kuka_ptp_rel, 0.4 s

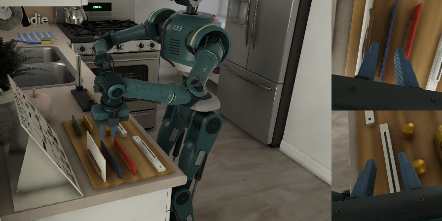R joints 71 21 -86 98 -92 41 -21, 427 121 102, 1 77 -64, 100 -1 1, 34. L joints 62 45 -32 55 -108 108 -91, 546 411 122, -1 -35 -94, -100 2 1, 26. Torso joints 474. Base. Camera 880 1464 696, -42 -81 -40, -90 44 6

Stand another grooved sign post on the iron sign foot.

R: PTP_REL {A1 -4.25, A2 -6.55, A3 -3.35, A4 -8.19, A5 -2.39, A6 -4.45, A7 -2.63}
L: PTP_REL {A1 -0.36, A2 -0.03, A3 -0.01, A4 -0.01, A5 -0.03, A6 -0.36, A7 -0.12}
SET_torso({t1 3.4})
